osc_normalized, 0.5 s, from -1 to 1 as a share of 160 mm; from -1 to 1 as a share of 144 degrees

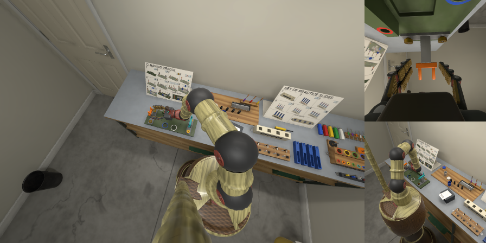R 400 580 118, -4 95 -32, -100 -4 0, 80. Base. Camera 33 218 1015, 37 12 -92, 31 -95 0

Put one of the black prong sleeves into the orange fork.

[0.355, -0.728, 0.058, -0.146, -0.015, 0.049, 0.40, 0.000, 0.000, 0.000]
